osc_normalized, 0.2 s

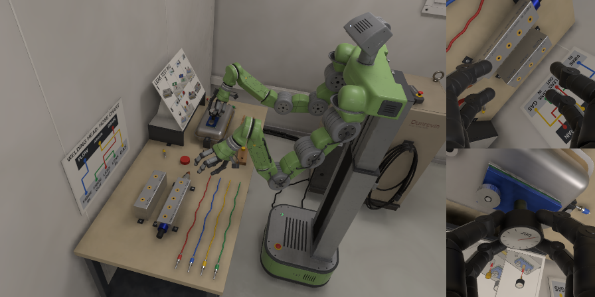R 658 -125 159, 33 19 -93, -51 86 -1, 32, tips 19 -24 146, 18 24 146, -18 24 145, -18 -24 145. L 561 395 251, 60 24 -76, 51 62 60, 64, tips 18 40 147, 18 -40 147, -18 -39 146, -18 39 146. Base. Camera 345 1250 1136, 13 -74 -66, -97 -23 7

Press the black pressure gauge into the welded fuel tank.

[-0.007, 0.000, -0.040, 0.000, 0.000, 0.000, 0.74, 0.000, 0.000, 0.000, 0.000, 0.000, 0.000, 0.000, 0.000, 0.000, 0.000, 0.000, 0.000, -0.003, 0.001, 0.001, 0.000, 0.000, 0.000, -0.02, 0.000, 0.000, 0.000, 0.000, 0.000, 0.000, 0.000, 0.000, 0.000, 0.000, 0.000, 0.000, 0.000, 0.000, 0.000]
